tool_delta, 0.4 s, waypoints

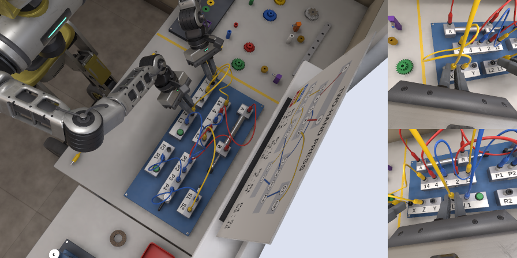R 76 1071 441, 57 77 -28, -45 0 -90, 11. L 148 1073 562, 41 77 -49, -78 1 -63, 11. Base. Camera 1163, 8 94 33, 100 -8 0

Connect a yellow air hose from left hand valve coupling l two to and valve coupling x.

R489500511500500500489 L492500510500500500489 B500500500
